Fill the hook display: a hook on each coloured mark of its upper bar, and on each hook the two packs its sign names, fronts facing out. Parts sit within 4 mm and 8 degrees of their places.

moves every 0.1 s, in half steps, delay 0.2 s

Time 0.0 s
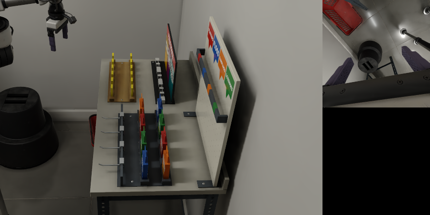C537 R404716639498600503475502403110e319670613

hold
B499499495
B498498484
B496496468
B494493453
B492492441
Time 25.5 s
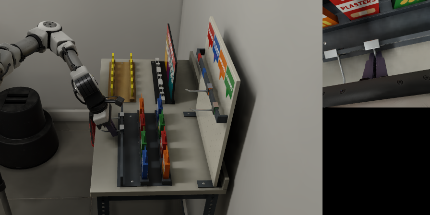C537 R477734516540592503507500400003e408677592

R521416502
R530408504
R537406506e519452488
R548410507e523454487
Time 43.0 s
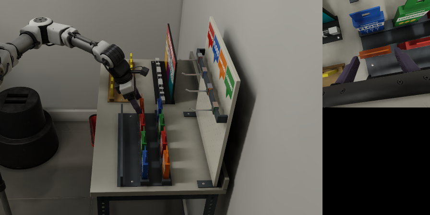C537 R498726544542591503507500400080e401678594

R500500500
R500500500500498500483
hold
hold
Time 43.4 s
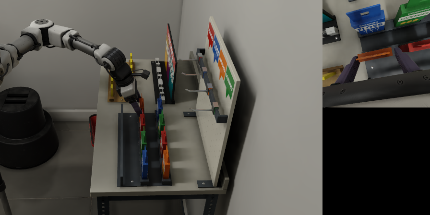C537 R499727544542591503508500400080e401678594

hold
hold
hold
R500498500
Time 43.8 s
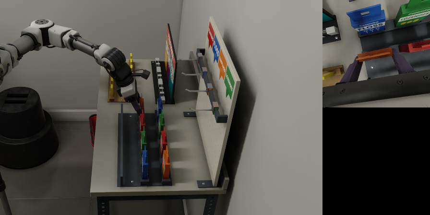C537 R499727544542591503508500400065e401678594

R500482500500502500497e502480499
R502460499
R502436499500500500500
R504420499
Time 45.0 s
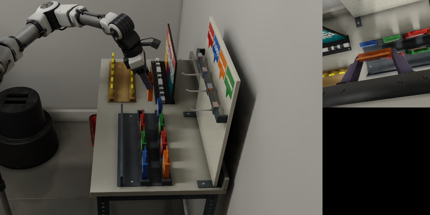C537 R510689529542591503508500400064e417655586

R555476411e577476437
R553476413e574478432
R552476416e567478430
R548480423500500500500e557482433
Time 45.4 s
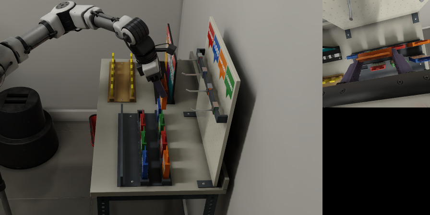C537 R521684512542591503508500400064e434650572

R537484441
R524488462
R511494482
hold
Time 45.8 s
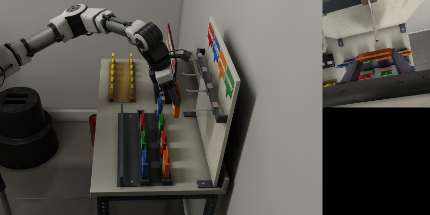C537 R529680499541591504508500400064e444647560

R500500500
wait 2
R506500500499500498500
R513500500
R519502501501500498500
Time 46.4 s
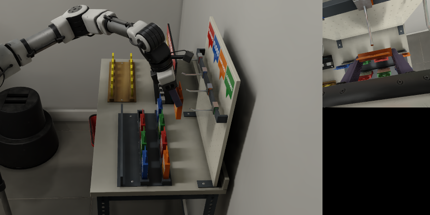C537 R530680499542591503508500400064e444647560

R525504501
R528508502
R530510502
R532506503
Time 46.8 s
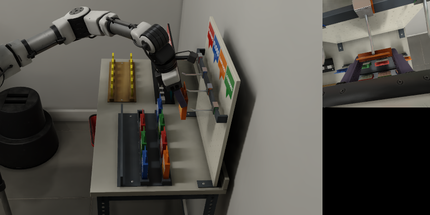C537 R535681499543590504508501400064e446648558

R534502502e511500482
R530500502e511498482
R523500501e507500488
R517504501e504502493
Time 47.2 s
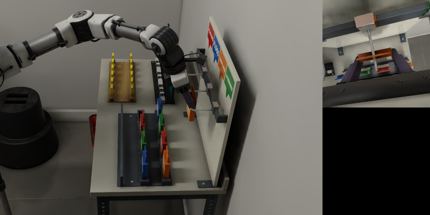C537 R542682500543590504508501400064e449649554

R511504501
R506502500
hold
hold
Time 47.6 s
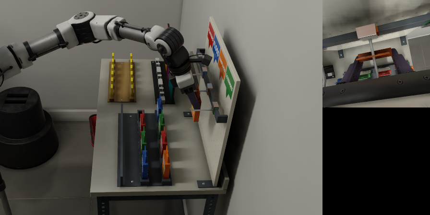C537 R544683500543590504508501400064e450649552

hold
R498500501500500500516
hold
hold
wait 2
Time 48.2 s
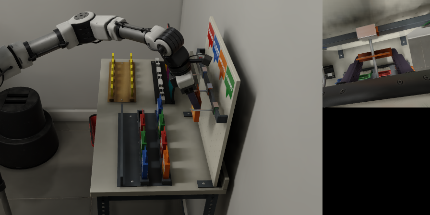C537 R544683500543590504508501400068e450649552

hold
R489498499
R470494498499500498500
R447492497
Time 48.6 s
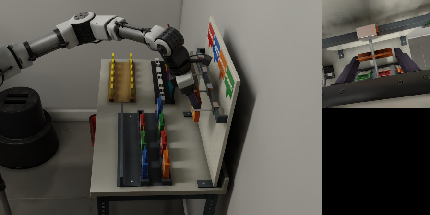C537 R543683500543590504508501400080e450649553

R427492494501502496500e466490546
R415504494e460492549
R408528494500500500500e462504549
R406548492e466514546
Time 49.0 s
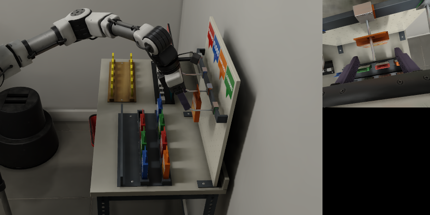C537 R531681499546589504507501400080e443648562

R406558492499500504500e468516541
R408562492e471520536
R410566491499500504500e474524533
R425574493e481528527
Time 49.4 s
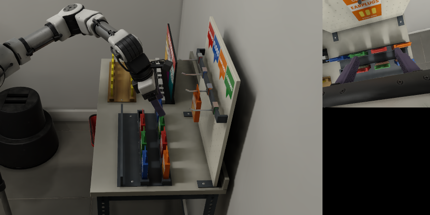C537 R512691497545589504507500400080e436651571

R448584495499500504500e489534520
R470580496
R489560499
R500536500
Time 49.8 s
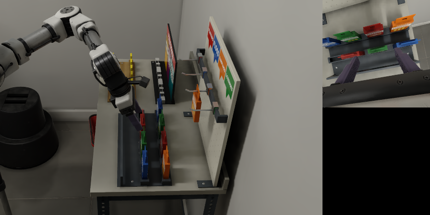C537 R498707496543590503507500400080e433658575

R500516500
hold
hold
R506514500
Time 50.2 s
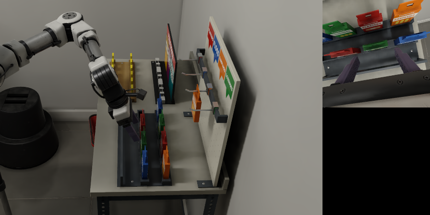C537 R497714496543590503507500400080e433661575

R515530502
R521544502
R523550501e510524493
R519544501e508516493
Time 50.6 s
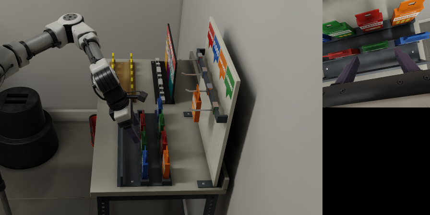C537 R500719496542591503507500400080e435664575

R513532500
R508516500
hold
hold
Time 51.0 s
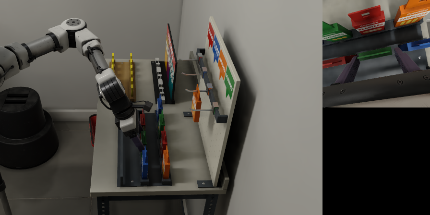C537 R503727496542590503507500400080e436667574

R499500502500500500483
hold
R500500500
hold
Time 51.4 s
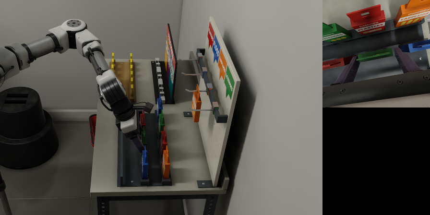C537 R503727496542590503507500400078e436667574

hold
R500500500500500500497
R500498500
R500482500
R500464500
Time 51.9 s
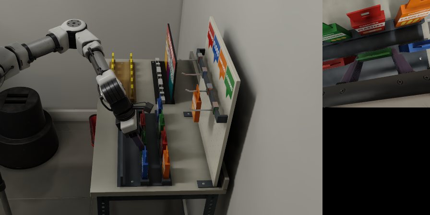C537 R503726496542590503507500400064e436667574

R500444500
R502430499e496460499
R506414500e498454494
R510406499e500454492
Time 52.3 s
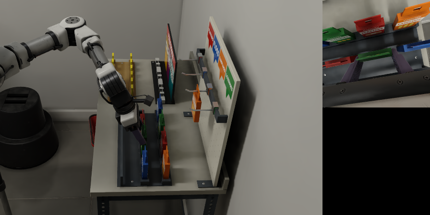C537 R503716496542590503507500400064e435662574

R518406490e508454483
R528412481e518456470
R544426466e532464455
R559440453e543470441
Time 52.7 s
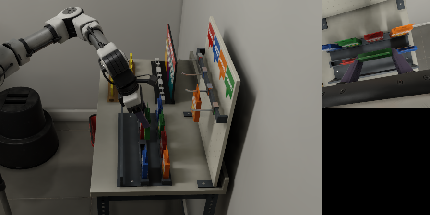C537 R508694494542590503507500400064e437652570

R567454445500500500500e550476429
R570464442e549482425
R567470445
R560472451
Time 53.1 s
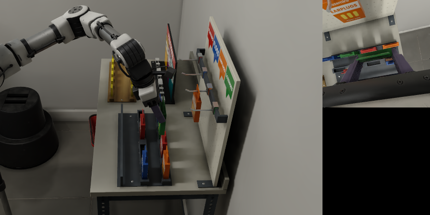C537 R520686483542591503507500400064e447647556

R545478464
R531486476
R516494489
R505498496500500500500
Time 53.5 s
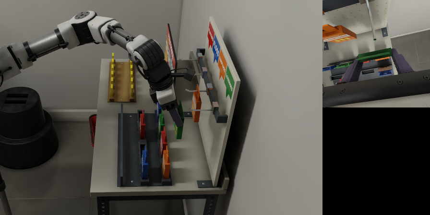C537 R530681475542591503507500400064e453645544

hold
hold
R506500500499500498500
R515500500
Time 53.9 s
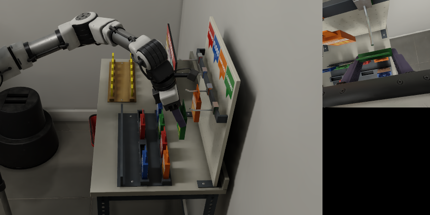C537 R531680475542591503507500400064e453645543

R521500500499500498500
R523502499
R528506502
R530510502e506502486
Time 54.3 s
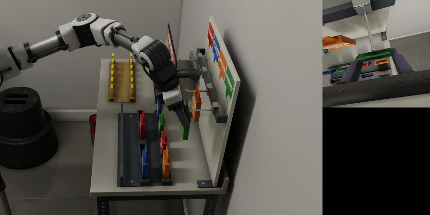C537 R536681475543590503507500400064e454646541

R532508503
R532502503
R530500504
R525502501
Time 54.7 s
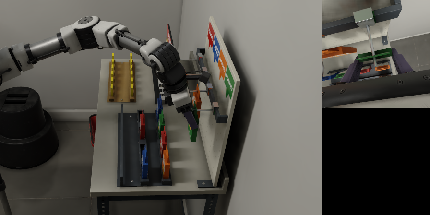C537 R542682475543590503507500400064e456647538

R517504501
R510504499
R504502501
hold
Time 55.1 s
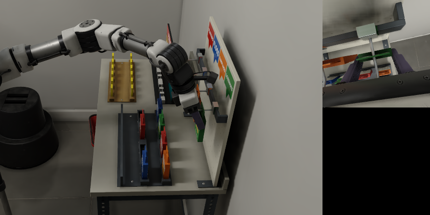C537 R546683476543590503507500400064e457648535

hold
R500500500500500500516
hold
hold
hold
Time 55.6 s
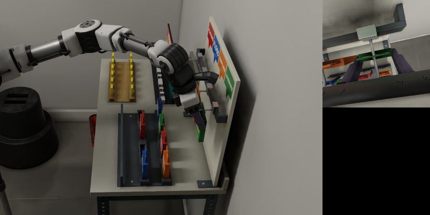C537 R546683476543590503507500400080e457648535

hold
hold
R489498499
R470494498501500498500
R447492497e483484534
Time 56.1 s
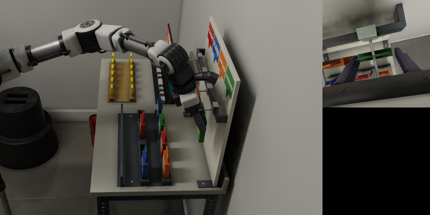C537 R545683476543590503507500400080e457648536

R427492494501498496500e476480545
R412506493e476488547
R406528492e478500546
R406548492501500504500e481510543
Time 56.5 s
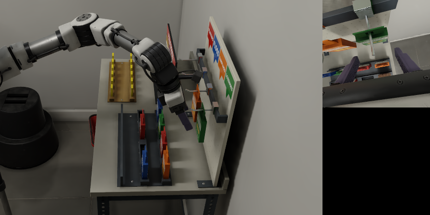C537 R531682474546589504508500400080e453645544

R408558492e486516536
R410562491499500504500e487518533
R410566493e490520528
R425572495e494526523
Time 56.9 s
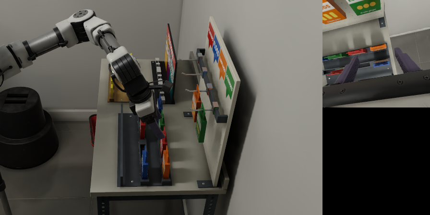C537 R511693473545589504508501400080e449648553

R446584495499500504500e500534515
R472580496e504536507
R491560498e505528503
R498536501
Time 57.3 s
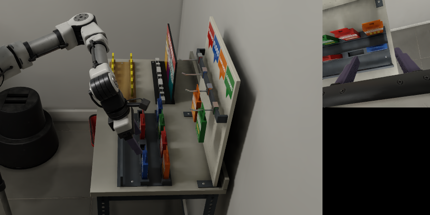C537 R499711472543590504508500400080e449654556

R500514500
hold
hold
R500500500
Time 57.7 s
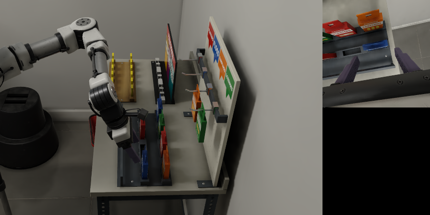C537 R499714472543590504508500400080e449656556

R504508501
R511522501
R517538501
R523548501500502500500
R523546501
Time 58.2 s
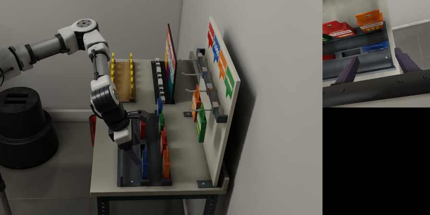C537 R501718472543590504508500400080e450659556

R519538501e504518499
R511524501e502508499
R504510501e501502498
hold
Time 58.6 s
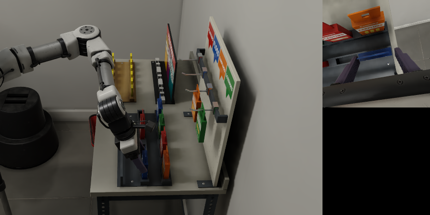C537 R505726472543590503507500400080e451663555

hold
R500498500498500501483
hold
R500500500
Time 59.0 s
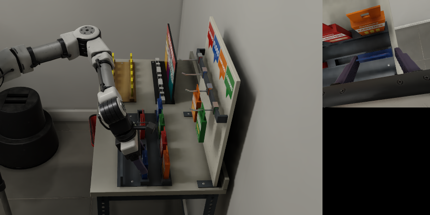C537 R505727472543590503507500400080e451664555

hold
hold
hold
R500490500500500500497
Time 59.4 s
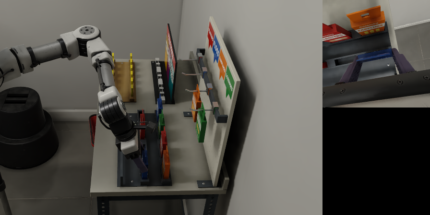C537 R505726472543590503507500400065e451664555

R500472500
R502448499
R502428499e495460497
R504412501e493452498
